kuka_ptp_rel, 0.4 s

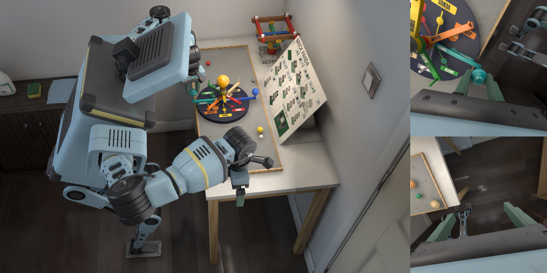R joints 12 124 32 102 123 -91 28, 445 -400 321, 0 0 -100, 0 -100 0, 110. L joints 115 65 -86 139 -92 91 -2, 357 252 109, 0 -1 -100, -97 -25 0, 33. Torso joints 355. Base. Camera 309 -994 1299, 5 63 -77, 99 -11 -3

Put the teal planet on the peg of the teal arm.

L: PTP_REL {A1 -1.15, A2 -0.05, A3 -0.62, A4 0.22, A5 -1.56, A6 -0.71, A7 0.27}
L: GRIP(31.2)
